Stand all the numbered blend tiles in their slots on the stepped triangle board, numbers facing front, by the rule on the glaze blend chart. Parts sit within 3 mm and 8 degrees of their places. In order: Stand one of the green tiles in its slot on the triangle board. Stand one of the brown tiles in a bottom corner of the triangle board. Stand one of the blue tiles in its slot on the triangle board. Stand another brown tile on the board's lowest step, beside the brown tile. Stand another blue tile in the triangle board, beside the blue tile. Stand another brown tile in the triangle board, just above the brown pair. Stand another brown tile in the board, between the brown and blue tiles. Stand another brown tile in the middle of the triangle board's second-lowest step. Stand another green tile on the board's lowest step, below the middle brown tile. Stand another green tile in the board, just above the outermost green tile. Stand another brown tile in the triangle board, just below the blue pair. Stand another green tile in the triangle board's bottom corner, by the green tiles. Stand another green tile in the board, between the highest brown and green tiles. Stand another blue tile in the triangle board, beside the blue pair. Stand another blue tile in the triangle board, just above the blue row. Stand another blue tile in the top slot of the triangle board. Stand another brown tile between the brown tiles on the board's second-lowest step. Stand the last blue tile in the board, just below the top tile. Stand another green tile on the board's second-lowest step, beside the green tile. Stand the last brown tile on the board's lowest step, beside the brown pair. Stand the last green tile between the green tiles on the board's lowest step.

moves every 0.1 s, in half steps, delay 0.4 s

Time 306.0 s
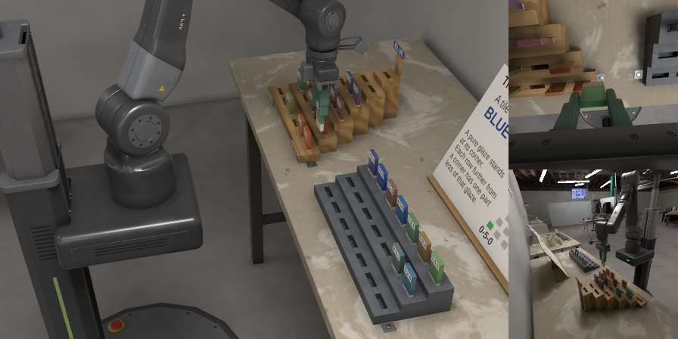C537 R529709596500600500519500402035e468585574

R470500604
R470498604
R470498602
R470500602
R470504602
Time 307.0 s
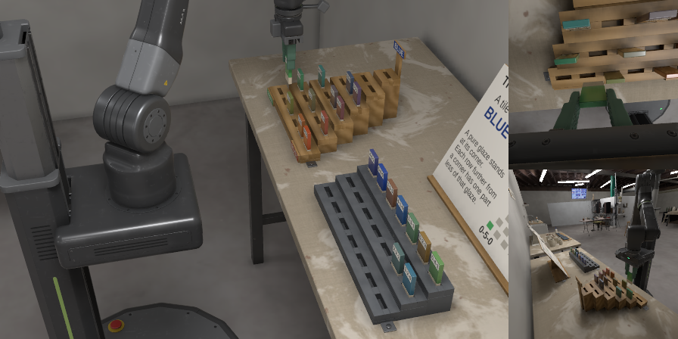C537 R514710650500600500519500402035e462594601

R498520500
hold
hold
hold
hold
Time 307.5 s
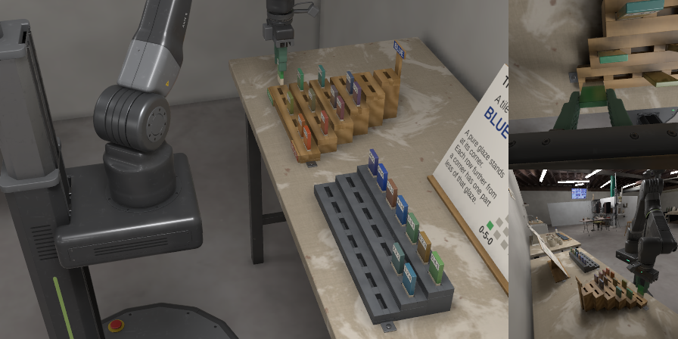C537 R509721668500600500519500402035e463603613

hold
R499498494
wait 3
R498508498
R496516497
R498522500
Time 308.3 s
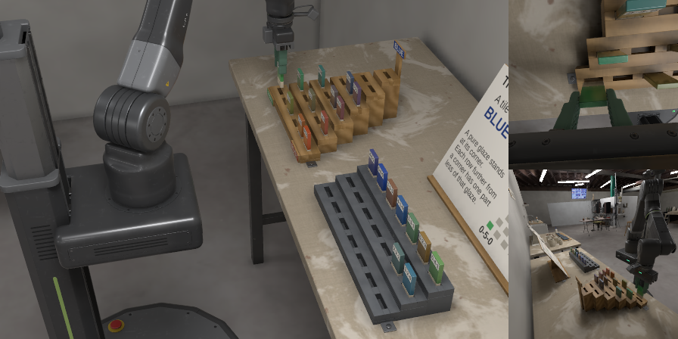C537 R509722667500600500519500402035e464604613

R498520500
R498522498
R498522498
R498518498
R498512498
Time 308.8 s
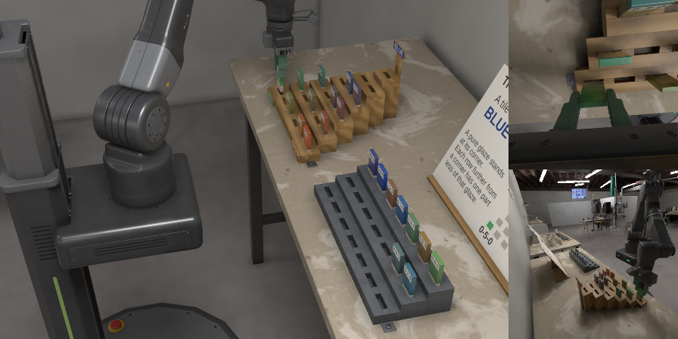C537 R509726667500600500519500402035e464605614

hold
hold
hold
R498500498500500500510
hold
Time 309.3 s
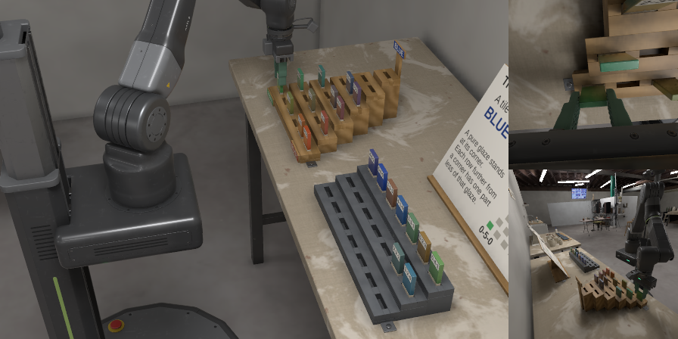C537 R509731667500600500519500402035e465608617

hold
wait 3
R500488498
R500472498
R499452496
R500430490
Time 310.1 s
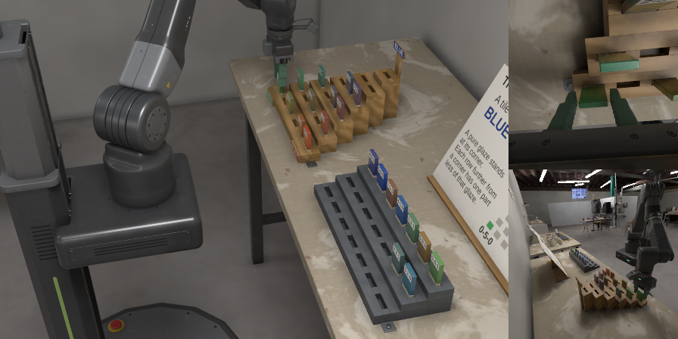C537 R509731667500600500519500402045e465608617

R506428469
R516440438
R523462411
R526480397
R527492393
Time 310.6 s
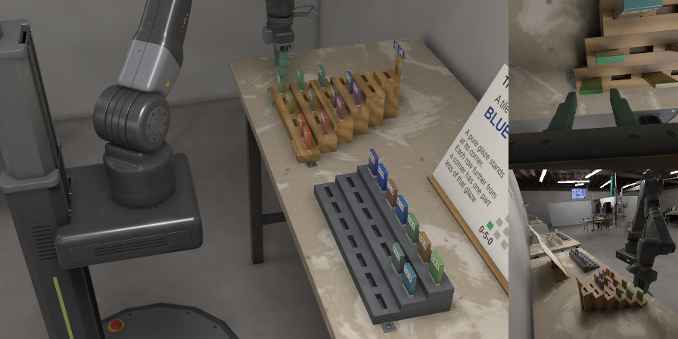C537 R509722667500600500519500402045e463603612

R527496393
R527496393
R527494393
R527494393
R529494394
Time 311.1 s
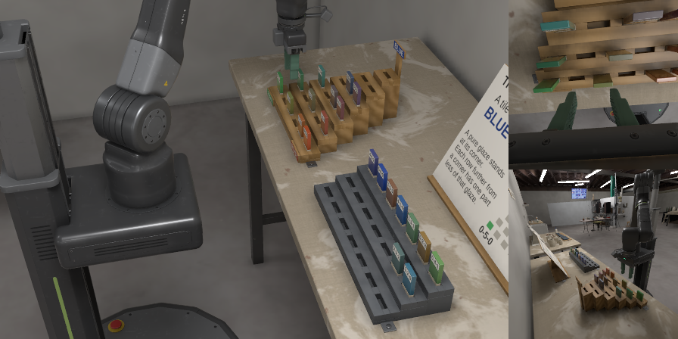C537 R516713642500600501519501402045e464593597

R529496392
R527496391
R527494393
R527494393
R527496393
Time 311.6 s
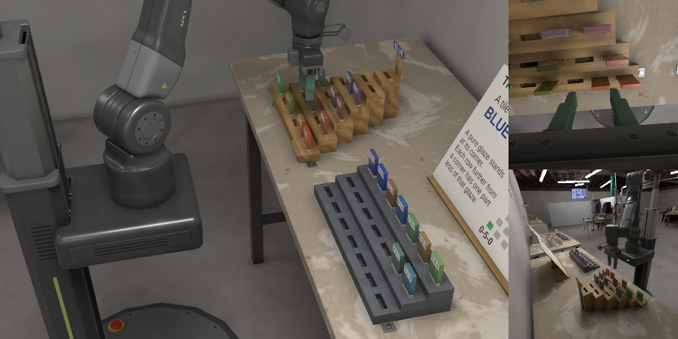C537 R524712613500600501519501402045e467587583

R527496393
R529494394
R529494394
R529496394
R529496394
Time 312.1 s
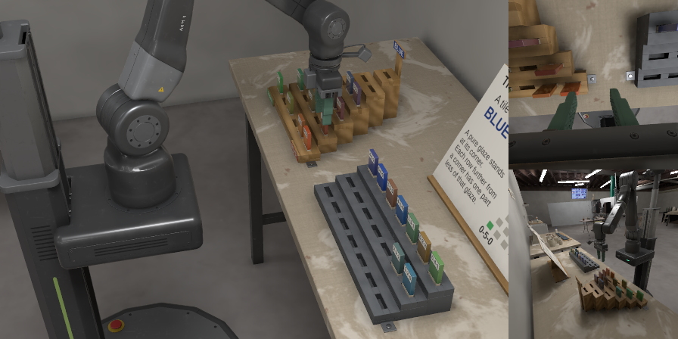C537 R531711585500600501519501402045e470585570

R529496394
R526496395
R526494395
R527494393
R529494394
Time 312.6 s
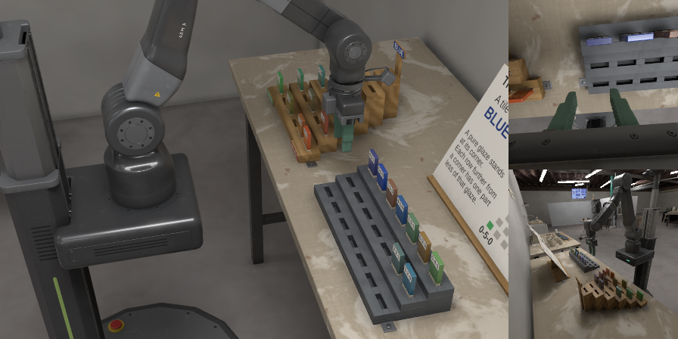C537 R539710559500600501519501402045e474585559

R528496395
R528496395
R526496395
R526496395
R526496395
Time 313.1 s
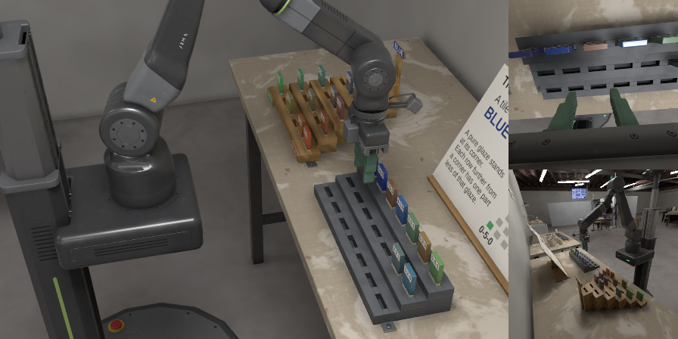C537 R547709528500600501519501402045e480587547

R525506401
R521522412
R516534436
R508536467
R500526490
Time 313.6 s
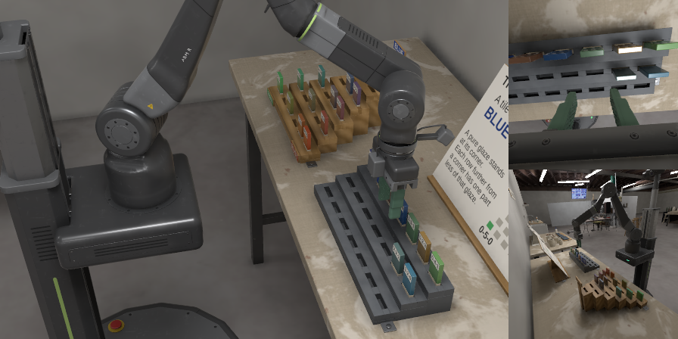C537 R555708499500600501519501402045e488593534

hold
R498500502
hold
hold
hold
